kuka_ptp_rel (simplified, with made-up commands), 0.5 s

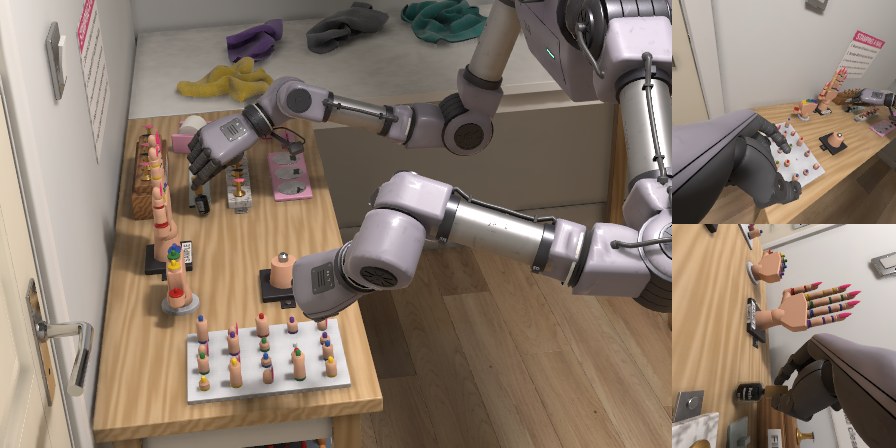R joints 11 7 99 25 -49 -64, 622 -282 71, 62 -26 -74, 60 76 24, 2, tips 15 33 125, 21 58 126, 5 43 68, -11 41 61, -27 38 55. L joints 3 58 114 95 -68 23, 441 311 182, -29 -67 -69, -96 25 16, 23, tips 15 -20 125, 23 -73 125, 5 -43 74, -11 -40 66, -27 -38 59. Torso joints 489. Base. Camera 565 1565 949, -9 -88 -47, -99 13 -5

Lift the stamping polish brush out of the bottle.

R: PTP_REL {A1 -0.15, A2 -1.16, A3 -0.85, A4 -2.36, A5 0.53, A6 -1.83}
R: GRIP(0.2)
L: PTP_REL {A1 -0.16, A2 0.19, A3 0.07, A4 0.12, A5 0.17, A6 -0.02}
L: GRIP(23.8)
